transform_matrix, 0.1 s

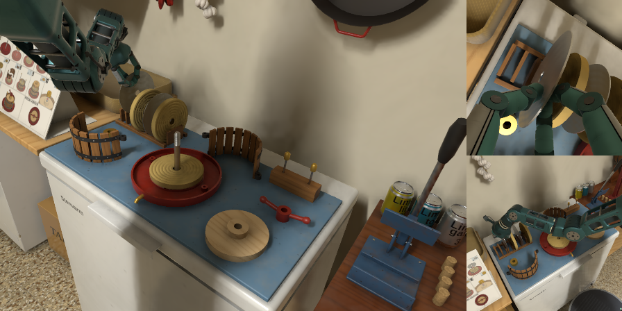R 658 285 183, 48 -10 -87, -21 -98 0, 0, tips 0 -9 153, 5 3 152, -5 3 151. Base. Camera -188 -418 611, 78 30 -54, 41 -91 8
matrix: 0.856 -0.206 0.475 0.658 -0.182 -0.979 -0.096 0.285 0.485 -0.004 -0.875 0.183; gripper: 0.000; thumb: 0.000 -0.009 0.153; index: 0.005 0.003 0.152; middle: -0.005 0.003 0.151
base: 0.000 0.000 0.000

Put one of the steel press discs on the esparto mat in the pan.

matrix: 0.854 -0.207 0.477 0.635 -0.182 -0.978 -0.098 0.290 0.487 -0.003 -0.874 0.233; gripper: 0.045; thumb: 0.000 0.025 0.127; index: -0.029 -0.017 0.116; middle: 0.029 -0.017 0.116
